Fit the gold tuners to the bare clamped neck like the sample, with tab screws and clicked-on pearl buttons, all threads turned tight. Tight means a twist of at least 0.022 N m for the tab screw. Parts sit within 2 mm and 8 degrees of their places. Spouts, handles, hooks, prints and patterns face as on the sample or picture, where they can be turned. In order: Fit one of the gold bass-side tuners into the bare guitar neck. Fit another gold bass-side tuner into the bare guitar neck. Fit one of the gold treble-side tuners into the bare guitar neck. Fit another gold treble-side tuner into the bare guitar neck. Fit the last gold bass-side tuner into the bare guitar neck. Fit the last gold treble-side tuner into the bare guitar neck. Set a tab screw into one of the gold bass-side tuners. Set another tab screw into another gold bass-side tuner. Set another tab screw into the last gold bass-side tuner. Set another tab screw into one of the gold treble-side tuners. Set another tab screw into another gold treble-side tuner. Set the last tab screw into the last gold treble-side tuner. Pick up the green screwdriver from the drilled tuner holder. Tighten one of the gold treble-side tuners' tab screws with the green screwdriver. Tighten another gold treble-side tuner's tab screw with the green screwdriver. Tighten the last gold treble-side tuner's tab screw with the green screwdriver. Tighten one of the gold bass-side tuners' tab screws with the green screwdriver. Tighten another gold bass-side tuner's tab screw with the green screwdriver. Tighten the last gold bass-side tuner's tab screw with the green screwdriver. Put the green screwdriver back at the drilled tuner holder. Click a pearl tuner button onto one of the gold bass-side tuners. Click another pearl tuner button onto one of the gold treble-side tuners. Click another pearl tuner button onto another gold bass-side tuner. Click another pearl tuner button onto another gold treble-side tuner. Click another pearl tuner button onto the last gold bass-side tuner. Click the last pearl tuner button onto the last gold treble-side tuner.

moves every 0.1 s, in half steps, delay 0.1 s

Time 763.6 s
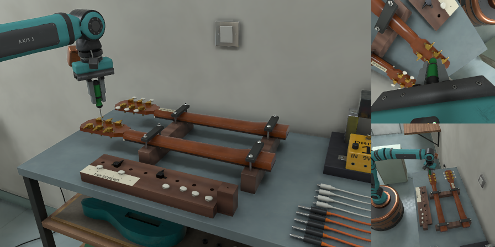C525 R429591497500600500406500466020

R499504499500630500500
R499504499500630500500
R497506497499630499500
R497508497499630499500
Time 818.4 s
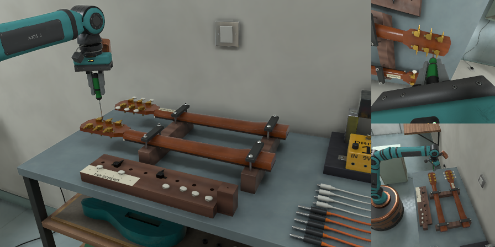C525 R426590511500600500402500521020

R497502497499630499500
R497502497499630499500
R499502499497630500500
R497502497499630501500
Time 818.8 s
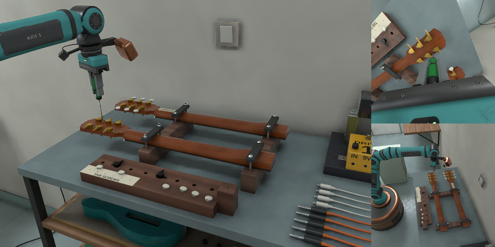C525 R426590511501600500449500586020

R497502497499630501500
R496500498497630500500
R496500498497630500500
R496502498499632501500
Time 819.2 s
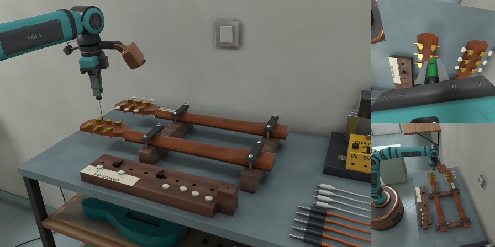C525 R426590511500600500529500596020

R497502497499632501500
R496502498499630501500
R497502500499630501500
R496502498499628501500
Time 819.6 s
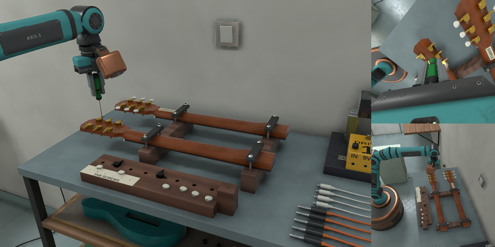C525 R426590511501600500591499542020

R497502500500616503500
R497500500500596503500
R497494500500560503500
R497488497501524501500
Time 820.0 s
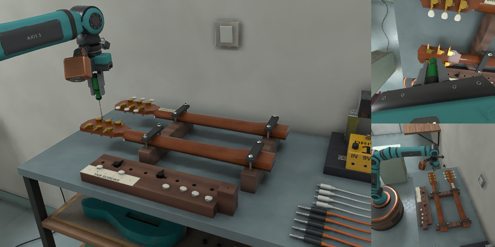C525 R426590511500600499598500481020

R497488497501476501500
R497490497501438501500
R497496500500404500500
R497498500499384499500
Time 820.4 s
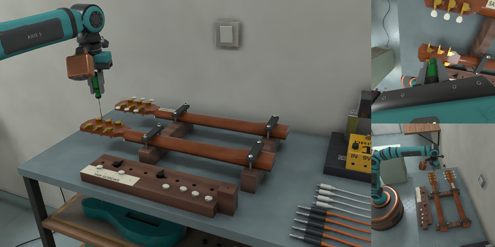C525 R425589511499600500599501512020

R497498500500374497500
R499496499501372499500
R499496499501372499500
R499496499500372500500
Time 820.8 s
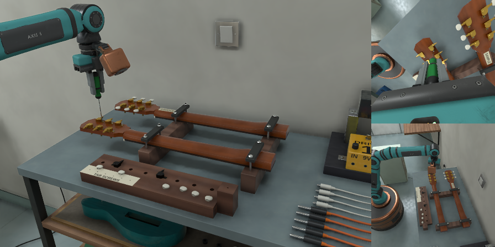C525 R426589511500600499559501581020

R497498500500372500500
R497498500500370500500
R497498500501370499500
R499496499503370500500
